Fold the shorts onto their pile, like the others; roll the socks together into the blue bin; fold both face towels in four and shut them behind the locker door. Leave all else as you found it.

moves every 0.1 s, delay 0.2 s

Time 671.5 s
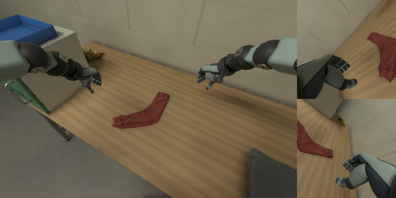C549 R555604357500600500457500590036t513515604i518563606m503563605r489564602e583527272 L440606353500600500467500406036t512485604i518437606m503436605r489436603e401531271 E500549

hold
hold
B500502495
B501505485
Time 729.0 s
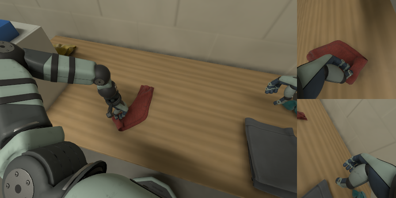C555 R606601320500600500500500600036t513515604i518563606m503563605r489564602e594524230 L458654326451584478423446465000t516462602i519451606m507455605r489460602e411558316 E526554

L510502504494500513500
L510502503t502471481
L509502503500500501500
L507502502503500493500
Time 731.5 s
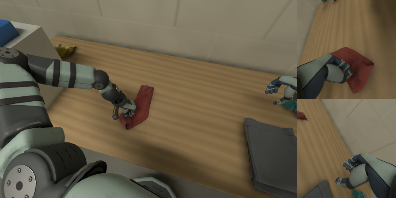C555 R606601320500600500500500600036t513515604i518563606m503563605r489564602e594524230 L469658331472595488413470460000t516462602i519451606m507455605r489460602e407563314 E526554

L504500502504493493500
L503500502504493493500t502471482
L503501502502495495500t500478488i498519491m497508495r500498500
L503500501501498498500t498494498i498509497m497503498r500495500
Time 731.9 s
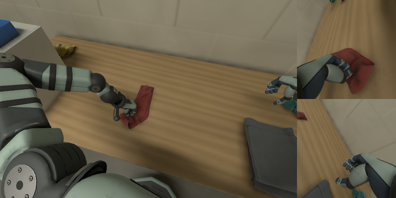C555 R606601320500600500500500600036t513515604i518563606m503563605r489564602e594524230 L471659332481598490415478452000t516462602i519451606m507455605r489460602e403566312 E526554

L504499501501500499500t497509502i499499499m497495500r500491500
L504499501501500499500t497508502i501501499m499497500r500494500
L502499501501500499500t497511502i501498499m499494500r500493500
L501499500501500499500i501499500m499498500r500497500
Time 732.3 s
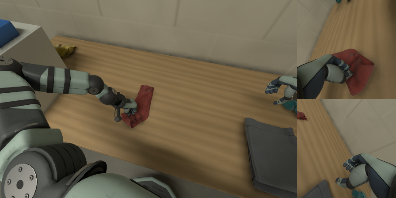C555 R606601320500600500500500600036t513515604i518563606m503563605r489564602e594524231 L473659333486599491417483447000t515464603i517451606m504454605r489455602e402567311 E526554

L501499500501500499500t499507500i500495500m499495500r500495500
L501498500501500499500t500501500i500498500m500499500r500498500
L501494500502500498500t500503500i500495500m500496500r500495500
L501490499502500497500t501501500i500498500m500498500r500498500
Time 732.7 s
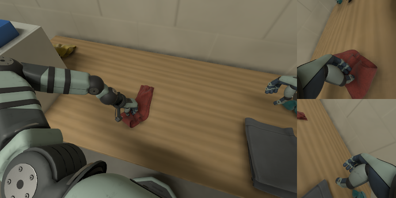C555 R606601320500600500500500600036t513515604i518563606m503563605r489564602e594524230 L473659334488599492416485447012t512474605i518450605m503449605r489449602e402567311 E526554

L501487499502500496500t500504500i500495500m500495500r500495500
L500485499502500496500t500501500i500499500m500498500r500499500
L498484497502499497500t500504500i500496500m500496500r500496500
L495484496503497497500t500502500i500498500m500499500r500498500
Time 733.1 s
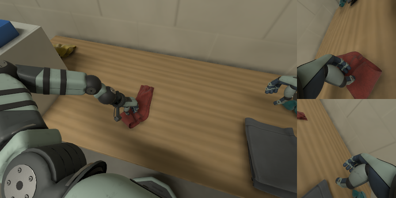C555 R606601320500600500500500600036t513515604i518563606m503563605r489564602e594524230 L474655334492600495416490447018t513476604i518445605m503445605r489445602e399568308 E526554

L491486494503496496500t500505500i500495500m500495500r500495500
L488488492502497497500t500501500i500499500m500499500r500499500
L489490492501497498500t500504500i500496500m500496500r500496500
L492492494501498498500t500506500i500494500m500494500r500494500
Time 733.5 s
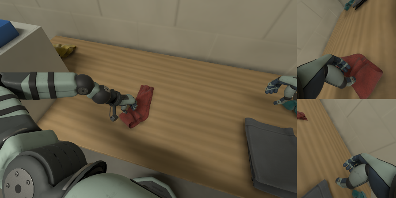C555 R606601320500600500500500600036t513515604i518563606m503563605r489564602e594524230 L472649333497600498417497444025t512480604i518442605m503442605r489441602e392571301 E526554

L496496496501499499500
hold
L500499499
hold
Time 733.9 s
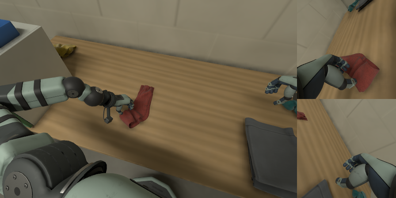C554 R606601320500600500500500600036t513515604i518563606m503563605r489564602e594524231 L469646331500600500419500441037t512485604i518436605m503436605r489435602e387577294 E526554

hold
L499501496501499499500t500499500i500501500m500501500r500501500
L498504493502499498500t500497500m500502500r500502500
L498507490503499496500t501498500m501500500r500503500
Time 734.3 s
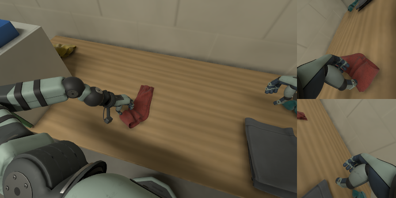C555 R606601320500600500500500600036t513515604i518563606m503563605r489564602e594524231 L469646331500600500419500441039t512486604i518435605m503434605r489434602e387577294 E526554

L497509489503498495500t501490499i500505500m500502500r500505500
L497510489504497495500t500499500i500501500m500501500r500501500
L497511489505497495500t500497500i500503500m500505500r500504500e492515476
L498510492505497495500t500498500i500504500m500505500r500505500
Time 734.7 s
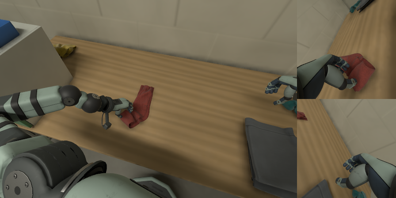C555 R606601320500600500500500600036t513515604i518563606m503563605r489564602e594524231 L468649328505600504421506439035t513483604i518436605m504435605r489437602e383583287 E526554

L498510495504498495500t500497500m500505500
L499510497i500504500m500504500
L500510498501499499500t500492498i500504499
L500509500t500501500i500501500m500501500
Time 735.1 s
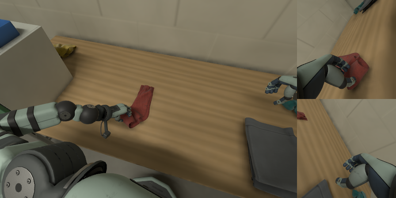C554 R606601320500600500500500600036t513515604i518563606m503563605r489564602e594524231 L467653325512599511424516437026t513479604i518441605m503441605r489442602e380589277 E526554

L500509500500500500500t500496499i500502499m500502499r500502500
L500508499t501486496i499508498m500505498r500505500
L500508499t500501500i500499500m500500501r501500500
L499507499t500496499i500502500m500501500r500502500
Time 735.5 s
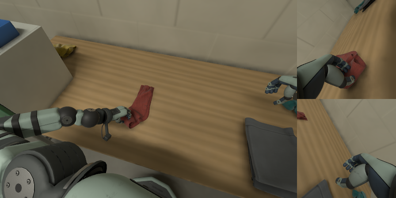C555 R606601320500600500500500600036t513515604i518563606m503563605r489564602e594524231 L467658325513598511425517436020t513476604i518443605m503443605r489443602e381589278 E526554

L499506499t501494498i500504499m500503499r500503500
L499505499t501494499i500504500m500503499
L499505499t500499500i500501500m500501500
Lt499503502i500499501m500500501r500502500
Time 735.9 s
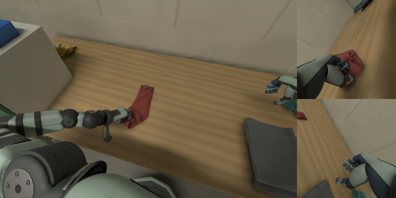C554 R606601320500600500500500600036t513515604i518563606m503563605r489564602e594524231 L467661325513598512425518437011t513470602i518447604m503446604r489446602e381589280 E526554

L498504498t499503502r500502500
Lt500503501i500498501
Li500499501m500500501r500502500
Lr500503500
Lt500502501r500502500
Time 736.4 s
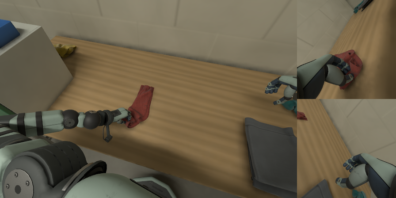C554 R606601320500600500500500600036t513515604i518563606m503563605r489564602e594524231 L468661325514598512425518437011t513471603i518448604m503447604r489449603e381588281 E526554

Lt500503501i500498501m500499501r500499499
hold
Lt500492498i500504499m500501500r501502499
Lt501483494i500508497m500504499
Lt502480492i500510496m500505498r500503500
Lt503475487i499515494m500508497
Lt504474485i499517493m500509497r500502500
Li499518492
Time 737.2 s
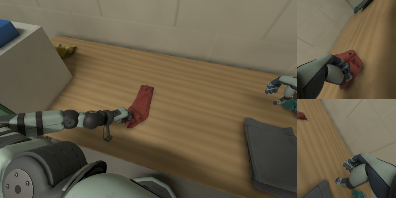C554 R606601320500600500500500600036t513515604i518563606m503563605r489564602e594524231 L468661325514598512425519437003t513465602i518451604m503448604r490451602e381588281 E526554

Lt504476485m501509497r500502500
L498505497t504475485i498519492r500503500
Lt505475484i500520491
Lm501509496
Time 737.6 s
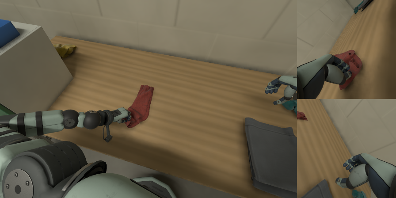C554 R606601320500600500500500600036t513515604i518563606m503563605r489564602e594524231 L468661325514598512425519437000t512462601i516451604m503451604r489452602e381588281 E526554

L497505498t505474484i500520491m500510496r500502500
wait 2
Li500521490r500502499
Lt505473483
hold
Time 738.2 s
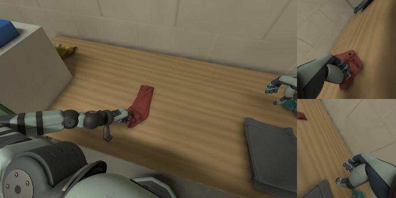C554 R606601320500600500500500600036t513515604i518563606m503563605r489564602e594524231 L468661325514598512425519437000t512462601i516451604m502452604r489455602e381588281 E526554

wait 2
L497503499498499502500
L498501499497499504500
L499498500495499505500
L500494500494498506500
L501491501494498507500
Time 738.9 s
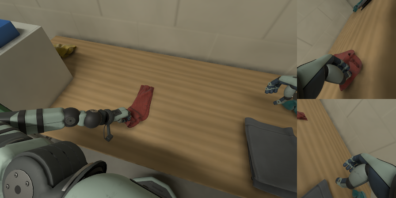C554 R606601320500600500500500600036t513515604i518563606m503563605r489564602e594524231 L468661325511599510425515436000t512462601i516451605m502452604r489455602e382587283 E526554

L502490502494498507500
L503490503492497508500m502509496
L505490504491496509500r500501500
L506492505490495510500
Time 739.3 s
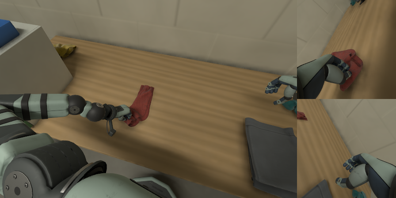C555 R606601320500600500500500600036t513515604i518563606m503563605r489564602e594524231 L468657326501600500426501433000t512462601i516451605m502452604r489456602e386579292 E526554

L506492506490495510500
L506493507490495509500
L507494507490495509500
L507496506490495509500
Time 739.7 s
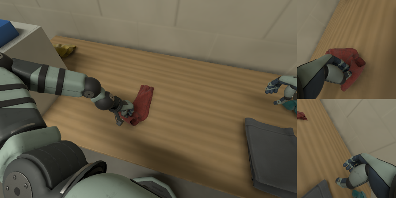C555 R606601320500600500500500600036t513515604i518563606m503563605r489564602e594524230 L470654328486598485432480430000t513462601i517451605m504452604r489456602e401561309 E526554

L507498507491494509500
L507499508492494507500
L507501508494495505500
L506502508495495504500
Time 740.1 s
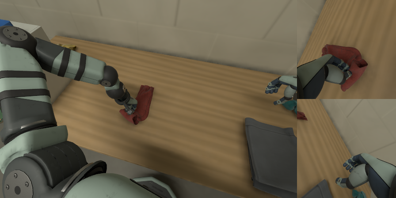C555 R606601320500600500500500600036t513515604i518563606m503563605r489564602e594524230 L473653331476592470442461428000t512462601i517451605m504452604r489457602e418552318 E526554

L506503508495495503500
L506503508498495501500
L505504506502495499500
L504505504505495498500
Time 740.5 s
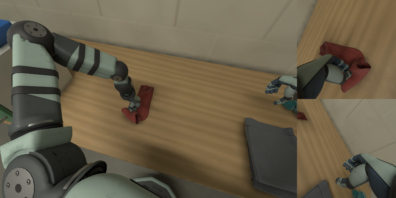C555 R605601319500600500500500600036t513515604i518563606m503563605r489564602e594524230 L475654335473588461450453428000t512462601i517451605m504452604r489457602e427550321 E526554

L503505503506496497500
L502504502505497496500
L501503501504498497500
L500502500
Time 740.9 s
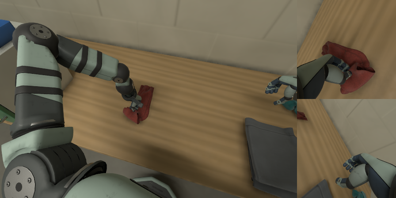C555 R605601319500600500500500600036t513515604i518563606m503563605r489564602e594524230 L477656337479591465453459422000t512462601i517451605m504452604r489457602e429552322 E526554

hold
L500500499
hold
L500499499501499500500
L501499500501499499500
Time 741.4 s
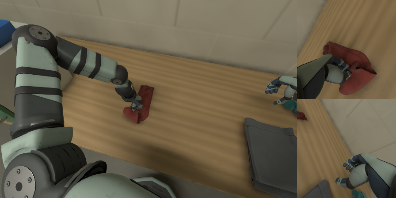C555 R606601319500600500500500600036t513515604i518563606m503563605r489564602e594524230 L478657337481593467454462420000t512462601i517451605m504452604r489457602e428553322 E526554

L502499500502500499500
L504499501504500498500
L506499501505499497500
L506499501505499497500
